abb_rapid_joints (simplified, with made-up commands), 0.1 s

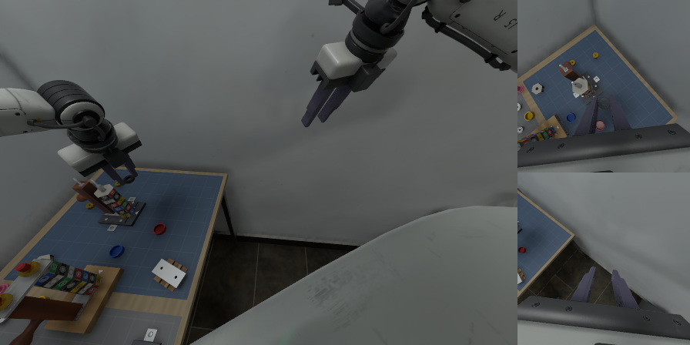R joints 116 73 -86 121 -85 96 49, 428 -320 1135, 37 0 -93, 0 -100 0, 39. L joints 110 23 -119 85 -92 71 91, 598 175 982, 32 18 -93, 50 -87 0, 27. Torso joints 392. Base. Head -25 48. Camera 141 -34 1359, 61 -28 -74, -42 -91 0
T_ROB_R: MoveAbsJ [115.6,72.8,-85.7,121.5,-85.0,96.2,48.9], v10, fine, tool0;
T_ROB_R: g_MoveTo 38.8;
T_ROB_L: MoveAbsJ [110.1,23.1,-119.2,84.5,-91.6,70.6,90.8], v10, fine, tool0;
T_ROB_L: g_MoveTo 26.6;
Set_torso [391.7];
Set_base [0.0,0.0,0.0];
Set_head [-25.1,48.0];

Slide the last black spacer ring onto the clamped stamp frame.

T_ROB_R: MoveAbsJ [115.6,72.7,-85.7,121.4,-85.0,96.3,48.9], v10, fine, tool0;
T_ROB_L: MoveAbsJ [113.8,28.5,-117.9,83.5,-89.2,73.7,83.1], v400, fine, tool0;
T_ROB_L: g_MoveTo 0.2;
Set_head [-25.0,48.0];
